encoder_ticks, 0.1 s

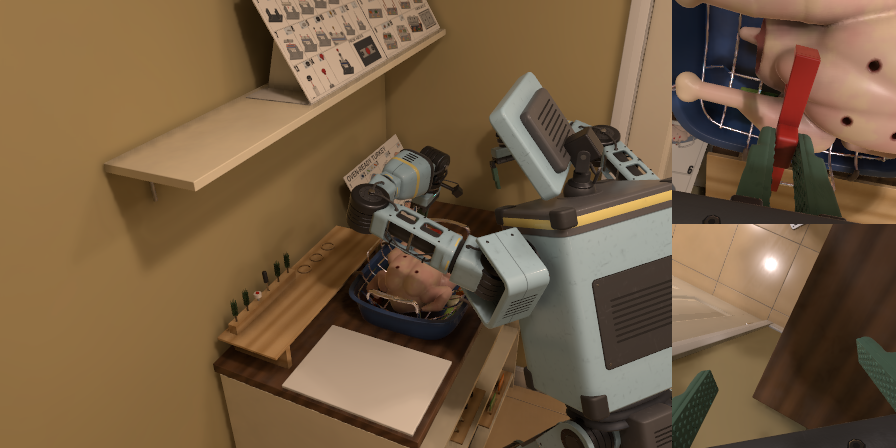R joints 128 17 -101 50 -72 110 -133, 593 -204 226, -27 -10 -96, 21 96 -16, 110. L joints 135 41 -99 107 -83 93 -76, 493 203 222, 13 12 -98, -63 78 1, 15. Torso joints 431. Base. Camera -855 936 1097, 82 -29 -49, -36 -93 -7
3504,2243,899,2619,1234,3298,530,110,3585,2509,920,3270,1100,3106,1187,15,431,0,0,2048

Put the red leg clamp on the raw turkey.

3500,2243,899,2619,1234,3296,530,110,3557,2423,914,3216,1088,3080,1220,13,433,0,0,2048
